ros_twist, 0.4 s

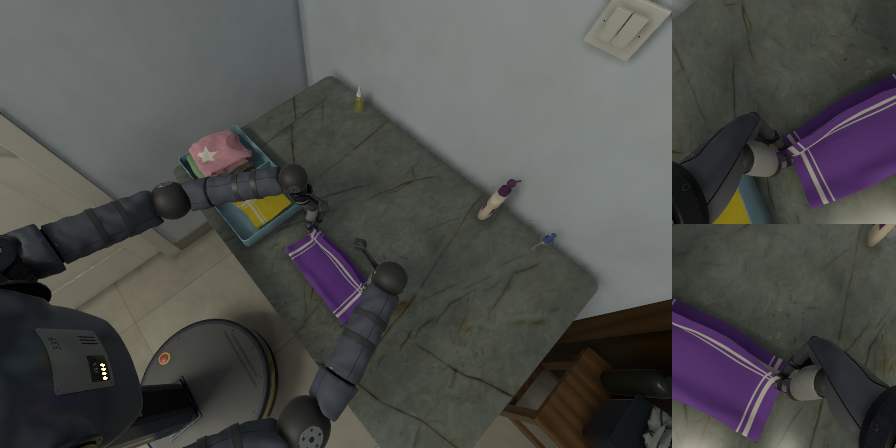R 654 -186 41, -50 12 -86, 87 4 -50, 0, tips 14 40 125, 17 51 126, 6 45 63, -10 43 56, -22 42 51. L 643 64 42, -49 -16 -86, -87 -4 50, 0, tips 15 -40 125, 17 -54 126, 7 -45 64, -10 -42 56, -22 -42 51. Base. Camera 473 -303 876, 26 36 -90, 79 -62 -2

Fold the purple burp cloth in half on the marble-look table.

right_twist: {linear: {x: 0.011, y: 0.000, z: -0.026}, angular: {x: -0.02, y: 0.09, z: 0.00}}
right_gripper: {position: 0.000}
right_thumb: {thumb_x: 0.000, thumb_y: 0.000, thumb_z: 0.000}
right_index: {index_x: 0.000, index_y: 0.000, index_z: 0.000}
right_middle: {middle_x: 0.000, middle_y: 0.000, middle_z: 0.000}
right_ring: {ring_x: 0.000, ring_y: 0.000, ring_z: 0.000}
right_little: {little_x: 0.000, little_y: 0.000, little_z: 0.000}
left_twist: {linear: {x: 0.011, y: 0.000, z: -0.027}, angular: {x: -0.01, y: 0.09, z: 0.00}}
left_gripper: {position: 0.000}
left_thumb: {thumb_x: 0.000, thumb_y: 0.000, thumb_z: 0.000}
left_index: {index_x: 0.000, index_y: 0.000, index_z: 0.000}
left_middle: {middle_x: 0.000, middle_y: 0.000, middle_z: 0.000}
left_ring: {ring_x: 0.000, ring_y: 0.000, ring_z: 0.000}
left_little: {little_x: 0.000, little_y: 0.000, little_z: 0.000}
cmd_vel: {linear: {x: 0.000, y: 0.000}, angular: {z: 0.000}}
